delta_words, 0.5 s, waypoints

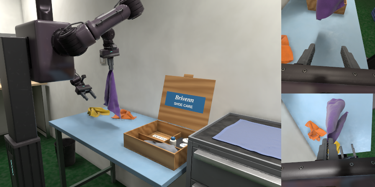R -186 105 1264, 3 97 22, -82 15 -55, 2. L -361 331 1401, 66 52 -55, -64 1 -76, 60. Base. Camera 523, 0 21 98, 100 0 0

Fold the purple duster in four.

R right 0 cw 8 close 2 L right 15 up 5 near 33 tipnear 1 ccw 12 tipright 3 close 7 B499500500
